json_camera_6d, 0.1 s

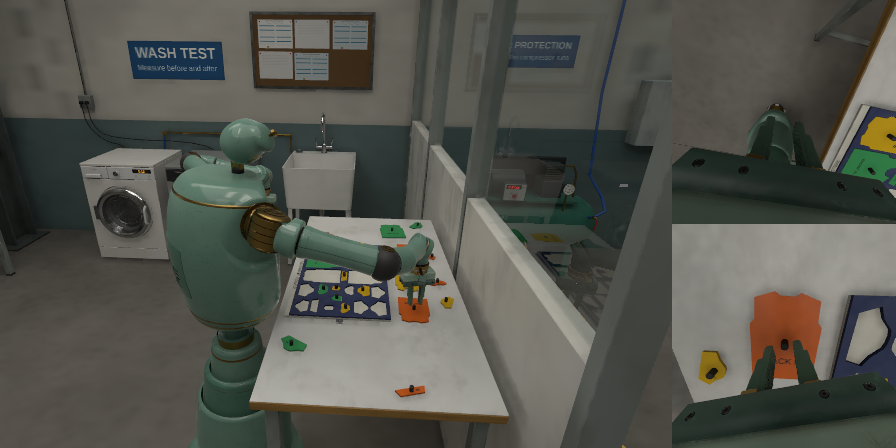R 274 266 1423, 0 92 39, -98 7 -18, 26. L -322 -17 1846, -2 92 39, 100 4 -6, 26. Base. Camera 827, 1 -92 -39
{"right": {"position": [0.274, 0.266, 1.423], "rotation": [0.194, 0.383, -0.903, -0.981, 0.073, -0.180], "gripper": 0.026}, "left": {"position": [-0.322, -0.017, 1.846], "rotation": [0.074, -0.392, 0.917, 0.997, 0.044, -0.061], "gripper": 0.026}, "base": [0.000, 0.000, 0.000]}

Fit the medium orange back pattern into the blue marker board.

{"right": {"position": [0.273, 0.276, 1.428], "rotation": [0.203, 0.383, -0.901, -0.979, 0.076, -0.188], "gripper": 0.026}, "left": {"position": [-0.322, -0.017, 1.846], "rotation": [0.074, -0.392, 0.917, 0.997, 0.044, -0.061], "gripper": 0.026}, "base": [0.000, 0.000, 0.000]}
